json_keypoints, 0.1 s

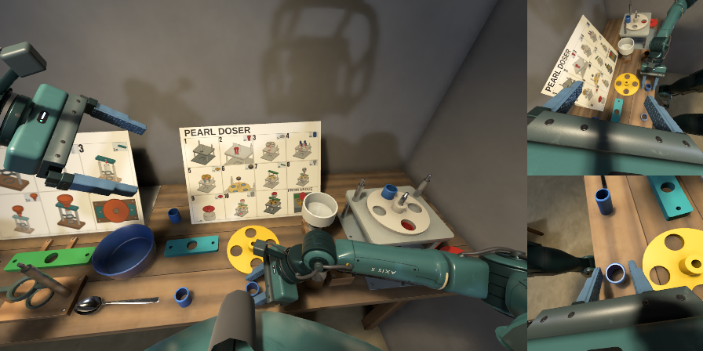R 312 0 35, 1 65 -76, 100 -1 0, 47. L 407 172 372, 27 -69 -67, -95 -6 -32, 110. Base. Camera 112 -8 578, 74 -7 -67, -10 -99 0
{"right": {"points": [311.4, -77.8, 126.8, 278.8, 0.1, 35.3, 345.4, -0.6, 35.2]}, "left": {"points": [374.8, 255.6, 451.8, 345.8, 168.5, 350.8, 468.7, 176.2, 392.5]}, "base": [0.0, 0.0, 0.000]}

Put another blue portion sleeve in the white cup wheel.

{"right": {"points": [311.0, -77.5, 124.2, 278.7, 0.4, 32.5, 345.3, -0.4, 32.6]}}
